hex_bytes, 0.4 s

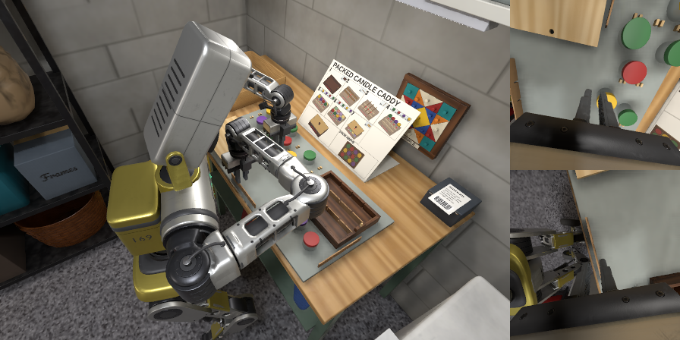R -49 729 625, 0 100 -1, 85 0 52, 18. L 85 721 781, 1 100 -1, 87 0 50, 14. Base. Camera 818, 0 74 67, 100 1 0

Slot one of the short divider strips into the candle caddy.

81F7FC846800800800D68D3F7D87F97FA80D81DDE8800800800
